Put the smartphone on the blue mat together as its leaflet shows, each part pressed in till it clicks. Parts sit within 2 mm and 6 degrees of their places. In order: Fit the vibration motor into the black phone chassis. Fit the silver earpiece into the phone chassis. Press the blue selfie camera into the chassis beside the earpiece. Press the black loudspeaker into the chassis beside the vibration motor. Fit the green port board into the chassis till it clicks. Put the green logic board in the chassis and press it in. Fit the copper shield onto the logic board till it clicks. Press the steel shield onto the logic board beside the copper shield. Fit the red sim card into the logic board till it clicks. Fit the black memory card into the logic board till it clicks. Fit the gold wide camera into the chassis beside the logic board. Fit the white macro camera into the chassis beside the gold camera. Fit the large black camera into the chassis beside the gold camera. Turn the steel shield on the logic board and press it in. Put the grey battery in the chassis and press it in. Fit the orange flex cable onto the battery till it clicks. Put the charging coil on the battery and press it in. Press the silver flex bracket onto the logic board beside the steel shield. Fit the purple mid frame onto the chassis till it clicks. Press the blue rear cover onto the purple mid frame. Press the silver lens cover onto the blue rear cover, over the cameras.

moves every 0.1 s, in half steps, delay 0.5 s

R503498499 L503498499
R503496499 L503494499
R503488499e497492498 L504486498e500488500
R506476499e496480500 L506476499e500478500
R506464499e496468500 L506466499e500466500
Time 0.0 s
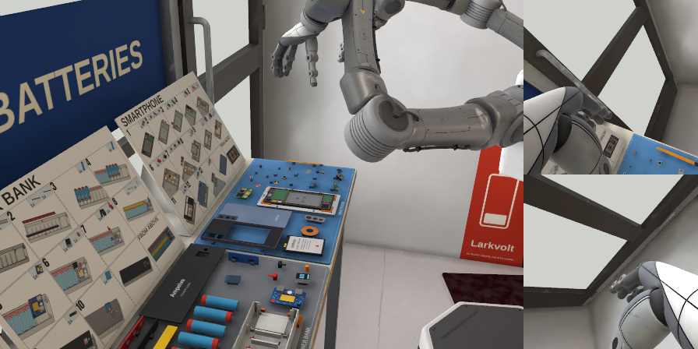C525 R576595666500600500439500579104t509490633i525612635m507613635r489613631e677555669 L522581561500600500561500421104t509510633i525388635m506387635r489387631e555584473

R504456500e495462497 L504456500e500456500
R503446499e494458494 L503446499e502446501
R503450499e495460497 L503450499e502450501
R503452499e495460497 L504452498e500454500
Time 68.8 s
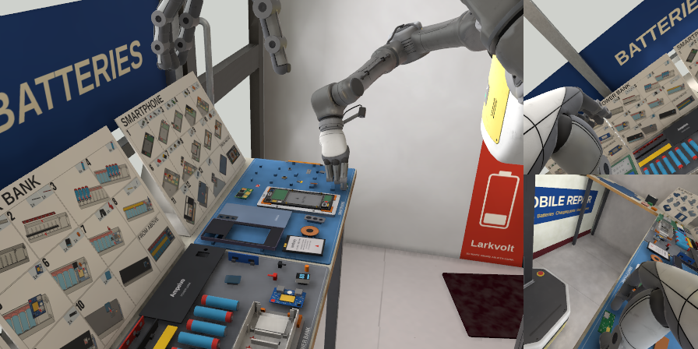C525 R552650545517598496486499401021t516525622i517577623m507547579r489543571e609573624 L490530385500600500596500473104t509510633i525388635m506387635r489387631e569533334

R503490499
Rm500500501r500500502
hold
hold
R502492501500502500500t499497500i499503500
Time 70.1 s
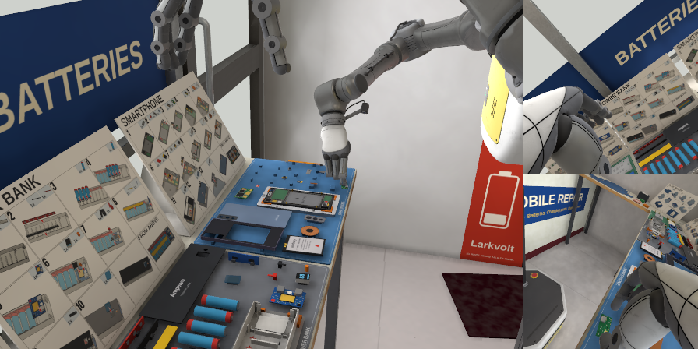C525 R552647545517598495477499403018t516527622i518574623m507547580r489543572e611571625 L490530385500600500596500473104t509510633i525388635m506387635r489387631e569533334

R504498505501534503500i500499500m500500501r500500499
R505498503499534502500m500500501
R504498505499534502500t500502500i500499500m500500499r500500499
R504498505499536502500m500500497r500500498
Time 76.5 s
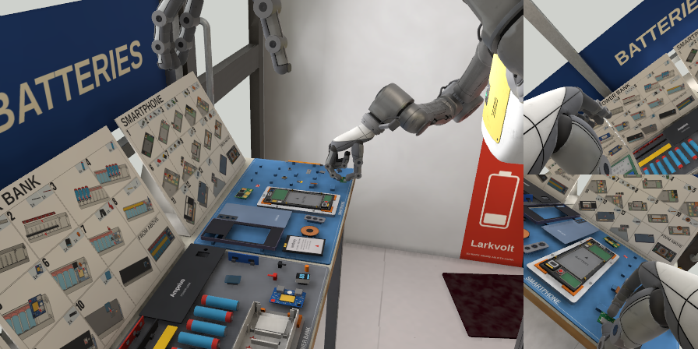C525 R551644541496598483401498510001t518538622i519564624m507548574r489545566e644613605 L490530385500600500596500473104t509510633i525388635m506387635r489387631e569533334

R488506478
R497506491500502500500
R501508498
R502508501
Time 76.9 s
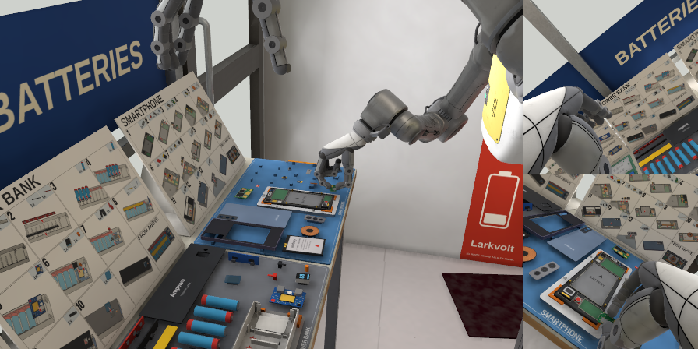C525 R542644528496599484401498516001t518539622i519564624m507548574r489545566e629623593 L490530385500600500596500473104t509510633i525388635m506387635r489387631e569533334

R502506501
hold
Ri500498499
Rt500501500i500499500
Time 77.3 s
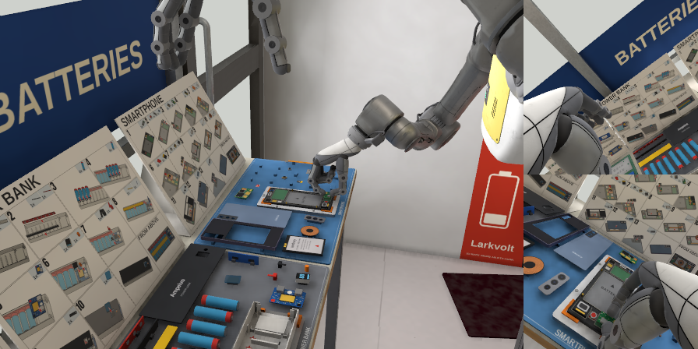C525 R539645523495599484402498519001t518539622i519564623m507548574r489545566e624626587 L490530385500600500596500473104t509510633i525388635m506387635r489387631e569533334

R502500501t500499500i500501500
hold
Ri500502500
Rt500498500i500502500
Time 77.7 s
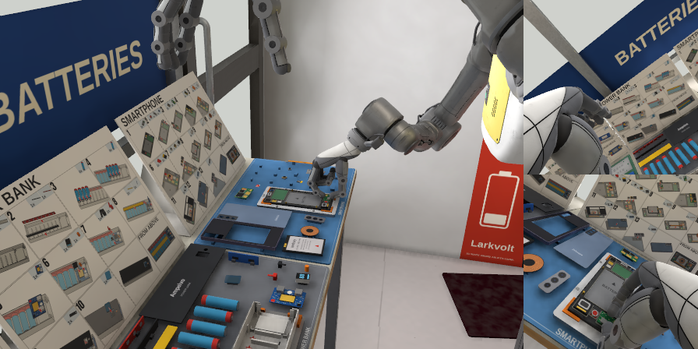C525 R539647523495599484402498519001t518538622i519564623m507548574r489545566e625626587 L490530385500600500596500473104t509510633i525388635m506387635r489387631e569533334

Rt499496500i499504500
Rt499494500
Rt499494500i500503500
Ri500503500
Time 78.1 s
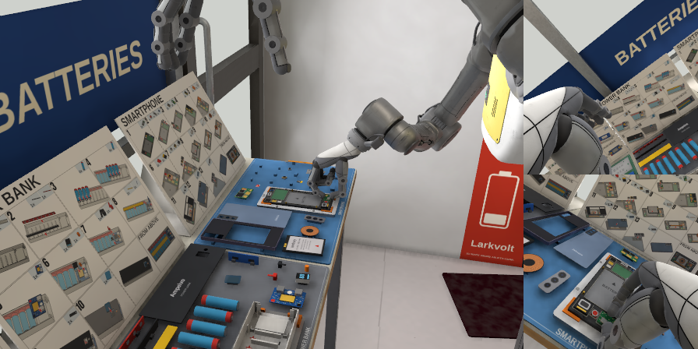C525 R539647523495599484402498519002t518538622i519564623m507548574r489545566e625626587 L490530385500600500596500473104t509510633i525388635m506387635r489387631e569533334

Rt500499500
R503498502t500501500
R503494502i500499500
R502490501
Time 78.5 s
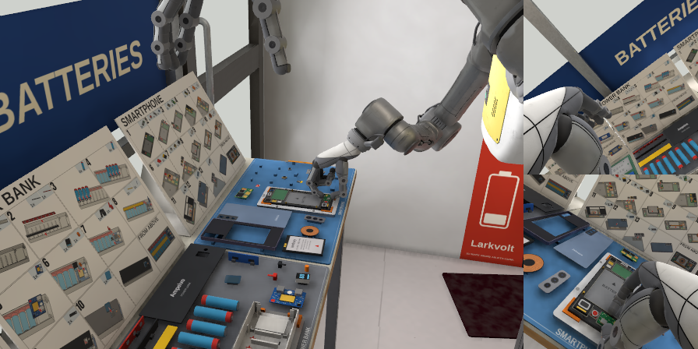C525 R539647523495599484402498519008t517534622i518567623m507548574r489545566e625626587 L490530385500600500596500473104t509510633i525388635m506387635r489387631e569533334

R502486501m500500503r500499502
R503482509m500499504r500499504
R506482520m500499505r500499505
R506486523
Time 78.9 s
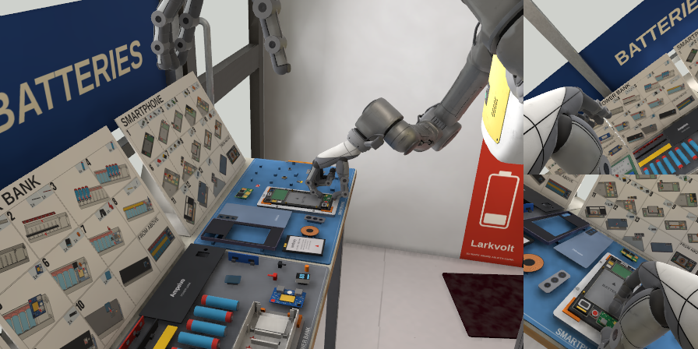C525 R539647523495599484402498519011t517532622i519570623m507548574r489545566e625626587 L490530385500600500596500473104t509510633i525388635m506387635r489387631e569533334

R507492519
Rr500500501
R502498504m499500501
hold
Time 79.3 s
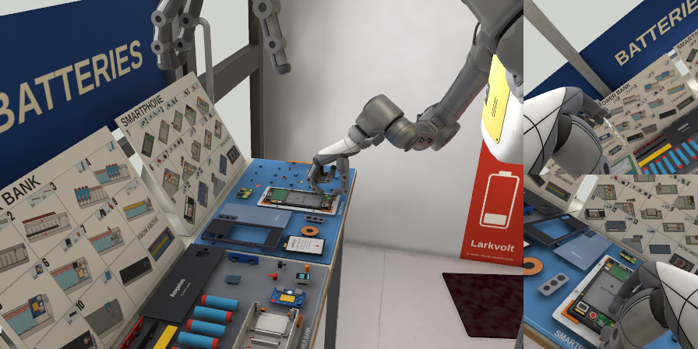C525 R539644523495599484402498519010t517532622i519569623m507547576r489544567e624626587 L490530385500600500596500473104t509510633i525388635m506387635r489387631e569533334

hold
R502500497
R501504491499500502500t501504501i500496501
R498508484
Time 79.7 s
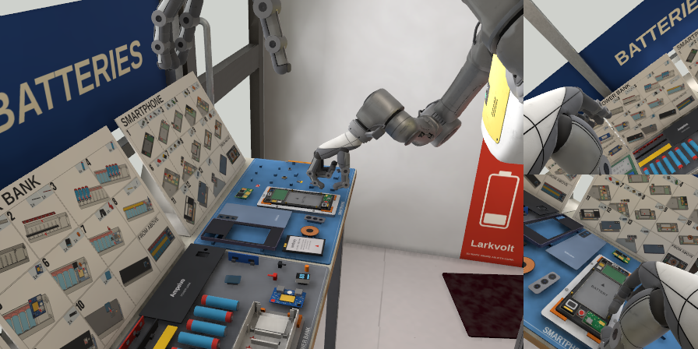C525 R540643527495599484402498519009t517532622i519569623m507547579r489543571e625624590 L490530385500600500596500473104t509510633i525388635m506387635r489387631e569533334

R499510483501500503500t501504500i500496500
R500510486t501505500i500494500
R500510493t501506500
R502508497i501495500
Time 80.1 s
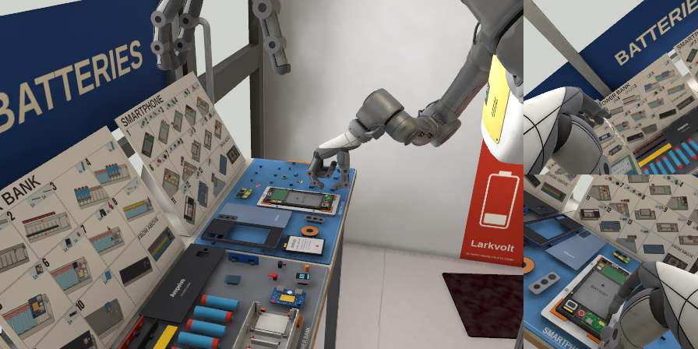C525 R539643526495599484402498519009t517532622i519569623m506547580r489543571e625624590 L490530385500600500596500473104t509510633i525388635m506387635r489387631e569533334

R503506499t501505500i501494500
R502506501t501505500i501494500
R502508501t500501500i500499499
R502510501t500504499i500497498m500501498r500500498
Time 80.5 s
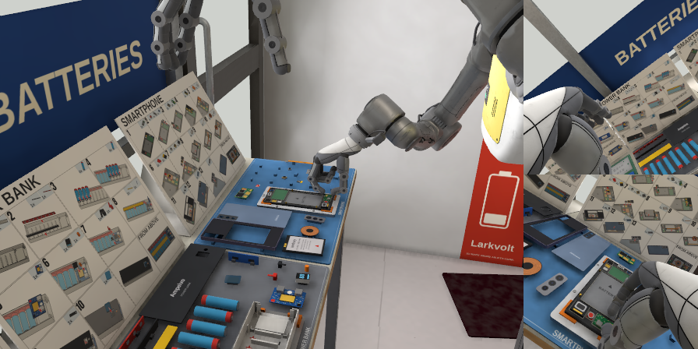C525 R539645523494599484402497519002t517537622i519565624m506546580r489543571e625626587 L490530385500600500596500473104t509510633i525388635m506387635r489387631e569533334

R501512503i500497498m500500497r500500497
R501514503m501500496r500500497
R501516503m500500497r500500497
R499518502500500500500m500500497r500501497
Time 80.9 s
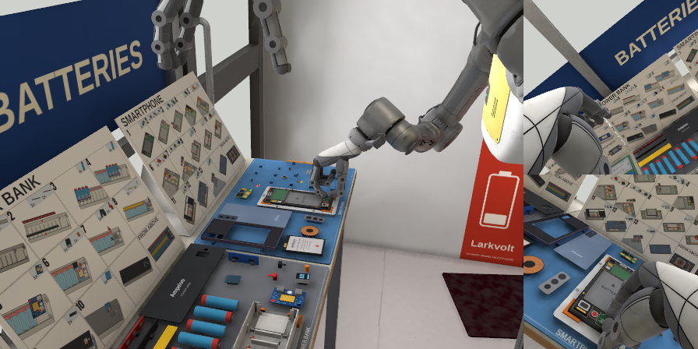C525 R539646522494598484402497519000t518543622i520558625m506546580r489543571e625627586 L490530385500600500596500473104t509510633i525388635m506387635r489387631e569533334

R499520502
Rm500500498
hold
R499520502
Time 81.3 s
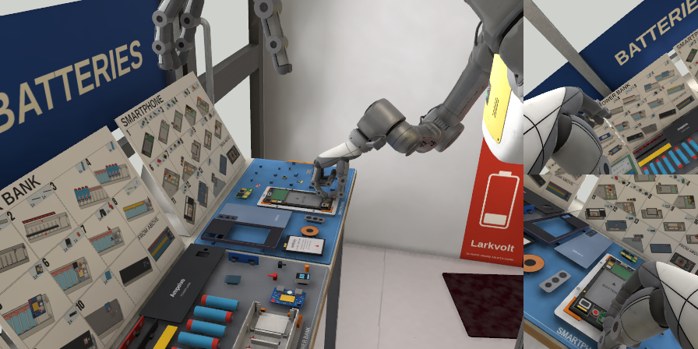C525 R539647522493598484402497519000t519544621i519557623m507547577r489544569e626627586 L490530385500600500596500473104t509510633i525388635m506387635r489387631e569533334

hold
Rt500504501
R501514503t500501501i500501500m500500502r500500501
R501510503t499496502i499505500r500499504e498498503
R499502502t499493502i499507501m500501504r500499505
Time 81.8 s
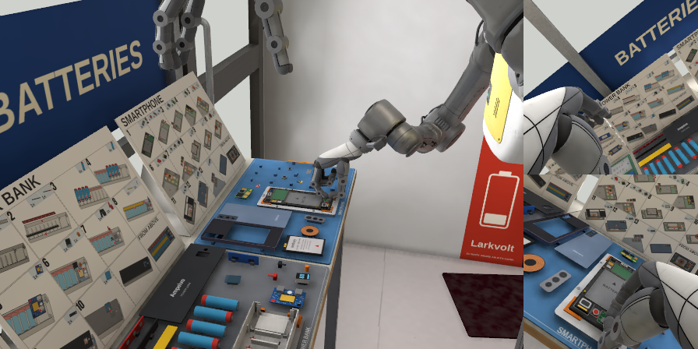C525 R539647522493598483402496519000t519544620i520557623m507547574r489545566e627627586 L490530385500600500596500473104t509510633i525388635m506387635r489387631e569533334

R498494503t499495503i499505501m500501504r500499504
R492480505500502500500t498491503i499507501m500500502
R481470507t498488502i499508500m500500502r500500501
R458476513500504500500t498488500i499509500
R434486522500508500500t499490500i499509500m500500502
R419494526500510500500e440484497
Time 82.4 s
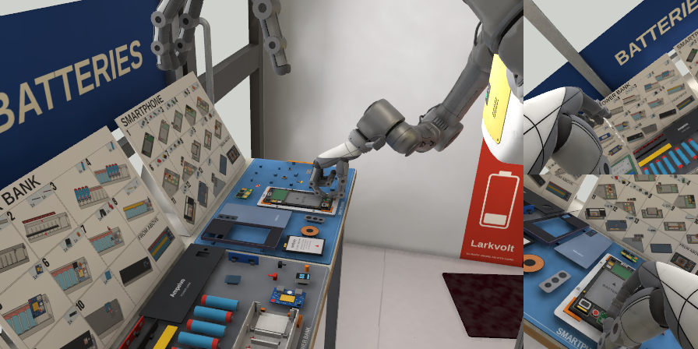C525 R538647522493598484402497519000t518542620i519562623m507548577r489543570e626626587 L490530385500600500596500473104t509510633i525388635m506387635r489387631e569533334

R413498527500510500500t500498500e437482498
R411498528500510500500e438482493
R409498530500510500500e438482489
R409496530501510503500e439480487
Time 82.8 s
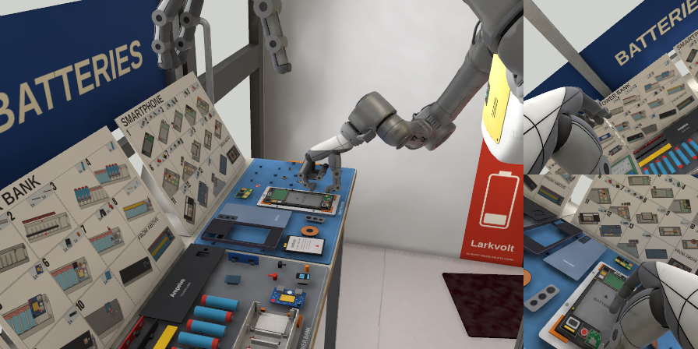C525 R530643525493598484403497523016t516528622i518572624m507548580r489543571e617625586 L490530385500600500596500473104t509510633i525388635m506387635r489387631e569533334

R413496527501510503500
R423498524499510502500
R434500522499508502500
R450502518502506501500
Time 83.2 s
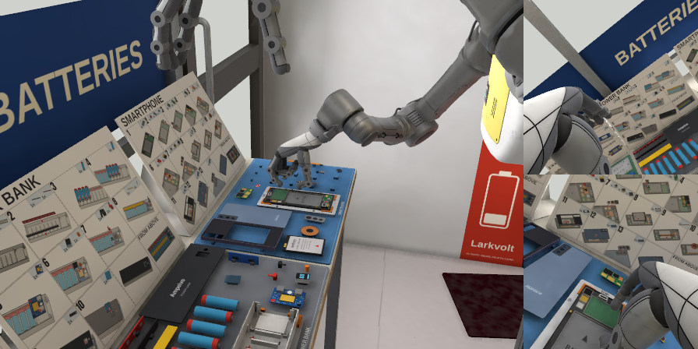C525 R513643530493598484404498529020t516526623i517576624m507548580r489543571e607622585 L490530385500600500596500473104t509510633i525388635m506387635r489387631e569533334

R467504514502504501500
R486502507
R498500503
R502498501
